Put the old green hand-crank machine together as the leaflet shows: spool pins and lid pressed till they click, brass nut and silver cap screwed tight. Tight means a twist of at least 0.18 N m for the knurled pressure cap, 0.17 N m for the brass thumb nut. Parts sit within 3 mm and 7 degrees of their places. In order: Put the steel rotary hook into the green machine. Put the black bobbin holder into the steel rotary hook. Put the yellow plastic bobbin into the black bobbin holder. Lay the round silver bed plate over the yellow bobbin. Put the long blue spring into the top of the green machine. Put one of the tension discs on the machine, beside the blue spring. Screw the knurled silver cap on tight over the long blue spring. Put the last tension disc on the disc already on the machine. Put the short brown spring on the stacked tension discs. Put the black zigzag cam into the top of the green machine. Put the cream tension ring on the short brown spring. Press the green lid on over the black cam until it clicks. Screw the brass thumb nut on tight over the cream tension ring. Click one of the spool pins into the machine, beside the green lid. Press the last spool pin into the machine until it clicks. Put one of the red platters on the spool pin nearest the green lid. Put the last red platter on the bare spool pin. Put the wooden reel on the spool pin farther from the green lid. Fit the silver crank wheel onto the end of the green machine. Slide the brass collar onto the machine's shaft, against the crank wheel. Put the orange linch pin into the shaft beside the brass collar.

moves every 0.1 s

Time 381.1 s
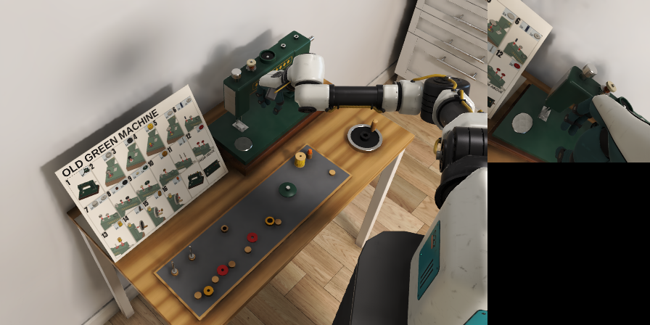C553 R518755489500600501436500577022t515528625i524565626m506565625r490541566l479539560e611703442

R509548473500508500500
R511545469500509500500i500501500
R513539464500509500500
R516532459500508500500r500500501
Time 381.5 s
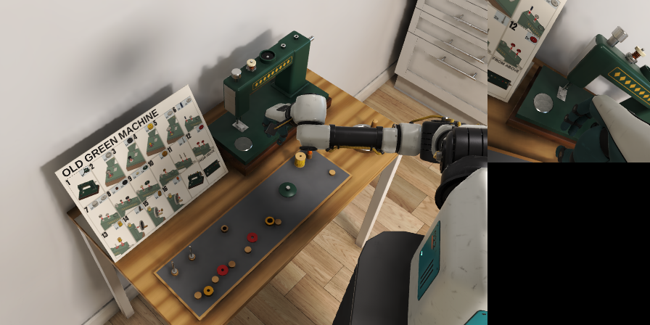C553 R522773477500600501445499584022t515528625i524565625m506565626r490541566l479539560e612720427

R518527455500508500500
R518524455499508500500
R516523458499507500500
R512523468500505500500
